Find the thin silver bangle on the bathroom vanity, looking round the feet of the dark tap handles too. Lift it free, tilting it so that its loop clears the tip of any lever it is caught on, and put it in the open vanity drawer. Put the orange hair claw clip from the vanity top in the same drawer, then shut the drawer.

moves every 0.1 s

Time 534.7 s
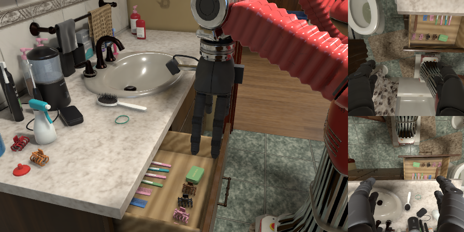C531 R535547479500600500474500403126t518426647i518574647m482574647r482426647e605520508 L520575368500600500526500597126t518574647i518426647m482426647r482574647e583547325

R501498500 L501499500
R499501498500500501500t500504500i500496500m500496500r500504500 L500498500500500501500t500496500i500504500m500504500r500496500
R496505495501500503500t500507500i500493500m500493500r500507500 L498497501501500503500t500493500i500507500m500507500r500492500
R491511491502501507500t500510500i500490500m500490500r500510500e501500506 L494495502502500506500t500490500i500510500m500510500r500490500e498507497
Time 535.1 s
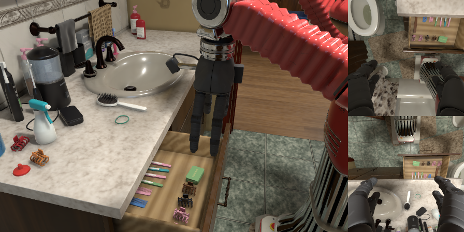C531 R533549478497600501474500403120t518432647i518568647m482568647r482432647e605520508 L519575368497600501526500597121t518568647i518432647m482432647r482568647e583547324

R487518486503501511500t500510500i500490500m500490500r500510500e500501510 L490493503503500509500t500490500i500510500m500510500r500490500e496511495
R481525482504501514500t500509500i500490500m500490500r500510500e497504511 L486492505503500512500t500491500i500511500m500511500r500490500e496512495
R477529478505502516500t500507500i500490500m500490500r500510500e492507510 L483491506504500515500t500493500i500511500m500511500r500489500e498512494
R476530476505502518500t500505500i500489500m500489500r500511500e492506504 L482490507505500516500t500495500i500511500m500511500r500489500e498512494
